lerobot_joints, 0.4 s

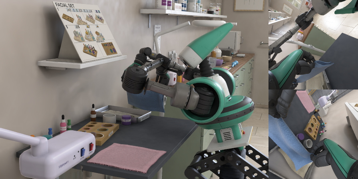R joints 111 56 -68 98 -75 78 130, 583 -186 965, 34 -11 -94, 7 99 -9, 0, tips 16 47 121, 20 63 125, 3 59 125, -13 57 121, -27 59 109. L joints 124 21 -79 118 88 -58 4, 391 -148 965, 34 -9 -94, 8 99 -7, 0, tips 15 -57 119, 22 -70 125, 4 -69 124, -12 -67 122, -28 -69 109. Torso joints 112. Base. Camera -187 1764 1343, 35 -92 -18, -93 -36 2
{"right_j1.pos": 111.1, "right_j2.pos": 56.2, "right_j3.pos": -68.2, "right_j4.pos": 97.8, "right_j5.pos": -75.4, "right_j6.pos": 78.2, "right_j7.pos": 130.3, "right_grip.pos": 0, "right_thumb_x.pos": 16.5, "right_thumb_y.pos": 47.3, "right_thumb_z.pos": 120.6, "right_index_x.pos": 20.4, "right_index_y.pos": 62.8, "right_index_z.pos": 124.5, "right_middle_x.pos": 3.4, "right_middle_y.pos": 58.7, "right_middle_z.pos": 125.1, "right_ring_x.pos": -12.8, "right_ring_y.pos": 57.2, "right_ring_z.pos": 121.3, "right_little_x.pos": -27.4, "right_little_y.pos": 59.2, "right_little_z.pos": 108.8, "left_j1.pos": 123.6, "left_j2.pos": 21.5, "left_j3.pos": -78.6, "left_j4.pos": 117.8, "left_j5.pos": 87.8, "left_j6.pos": -58.0, "left_j7.pos": 3.9, "left_grip.pos": 0, "left_thumb_x.pos": 15.4, "left_thumb_y.pos": -57.4, "left_thumb_z.pos": 119.3, "left_index_x.pos": 21.8, "left_index_y.pos": -70.1, "left_index_z.pos": 125.1, "left_middle_x.pos": 3.8, "left_middle_y.pos": -68.6, "left_middle_z.pos": 124.1, "left_ring_x.pos": -12.2, "left_ring_y.pos": -66.8, "left_ring_z.pos": 121.6, "left_little_x.pos": -27.8, "left_little_y.pos": -69.0, "left_little_z.pos": 109.0, "t1.pos": 111.8, "forward.pos": 0.0, "left.pos": 0.0, "turn_left.pos": 0.0}

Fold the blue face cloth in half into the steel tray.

{"right_j1.pos": 111.0, "right_j2.pos": 56.2, "right_j3.pos": -68.2, "right_j4.pos": 97.7, "right_j5.pos": -75.4, "right_j6.pos": 78.2, "right_j7.pos": 130.1, "right_grip.pos": 0, "right_thumb_x.pos": 18.9, "right_thumb_y.pos": 66.7, "right_thumb_z.pos": 110.3, "right_index_x.pos": 19.9, "right_index_y.pos": 49.5, "right_index_z.pos": 120.2, "right_middle_x.pos": 4.1, "right_middle_y.pos": 50.3, "right_middle_z.pos": 121.4, "right_ring_x.pos": -12.8, "right_ring_y.pos": 57.1, "right_ring_z.pos": 121.3, "right_little_x.pos": -27.5, "right_little_y.pos": 59.1, "right_little_z.pos": 108.8, "left_j1.pos": 123.6, "left_j2.pos": 21.3, "left_j3.pos": -78.7, "left_j4.pos": 117.6, "left_j5.pos": 87.7, "left_j6.pos": -58.0, "left_j7.pos": 3.9, "left_grip.pos": 0, "left_thumb_x.pos": 18.4, "left_thumb_y.pos": -74.0, "left_thumb_z.pos": 109.2, "left_index_x.pos": 20.7, "left_index_y.pos": -54.3, "left_index_z.pos": 120.3, "left_middle_x.pos": 4.0, "left_middle_y.pos": -63.8, "left_middle_z.pos": 122.4, "left_ring_x.pos": -12.1, "left_ring_y.pos": -66.8, "left_ring_z.pos": 121.6, "left_little_x.pos": -27.8, "left_little_y.pos": -69.1, "left_little_z.pos": 109.0, "t1.pos": 111.8, "forward.pos": 0.0, "left.pos": 0.8, "turn_left.pos": 0.0}
